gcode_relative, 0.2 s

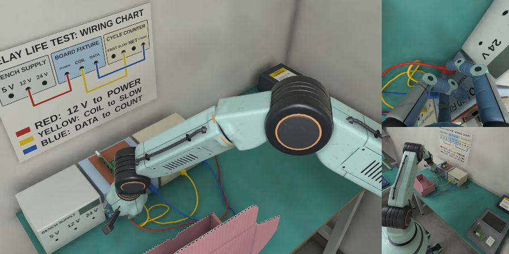R 550 383 851, 34 -2 -94, 94 -3 34, 20, tips 0 29 101, 13 2 142, -12 3 143. Base. Camera -20 637 1681, 57 -48 -67, -64 -77 0

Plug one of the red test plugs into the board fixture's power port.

G91 G1 X4.7 Y-3.0 Z-2.8 A0.0 B0.0 C0.0 S15.9
